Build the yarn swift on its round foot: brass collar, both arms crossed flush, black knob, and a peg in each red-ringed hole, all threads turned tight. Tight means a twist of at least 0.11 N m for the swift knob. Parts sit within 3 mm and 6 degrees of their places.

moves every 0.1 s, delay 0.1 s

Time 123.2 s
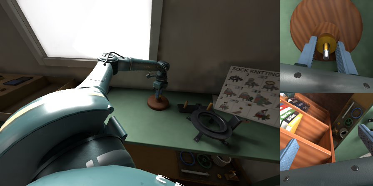C536 R610520232500600500439500579110e588487164 L533602382500600501561499579035e463535353 E552536

L499501501500499500519
hold
L500501500
hold
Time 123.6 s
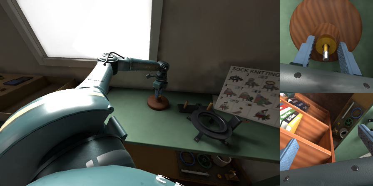C536 R610520232500600500439500579110e589487164 L532603382500600501560499580048e463535353 E552536

hold
L500504500
L500509500
L500512500
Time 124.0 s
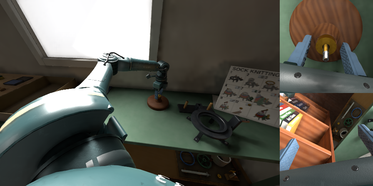C536 R610520232500600500439500579110e589487164 L533603382500600501560499580054e463536353 E552536

L500513500
L500509500
hold
hold
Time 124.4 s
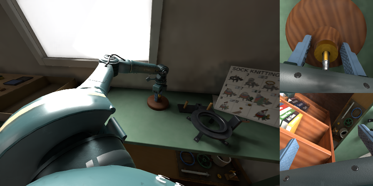C536 R610520232500600500439500579110e588487164 L532608382500600500560499580054e464537353 E552536

L500500500500500500460
L500500500500500500460
L500500500500500500460
L500500500500500500490
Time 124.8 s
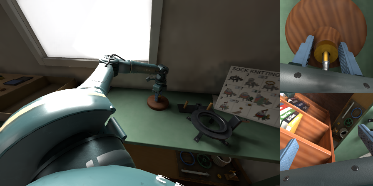C536 R610520232500600500439500579110e588487164 L532608382500600500560500580042e464537353 E552536

L500502500500500500490
L500502500500500500490
L500502500500500500490
hold
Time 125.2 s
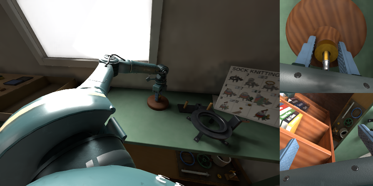C536 R610520232500600500439500579110e589487164 L532608382500600501560499580039e464537354 E552536

hold
hold
hold
hold
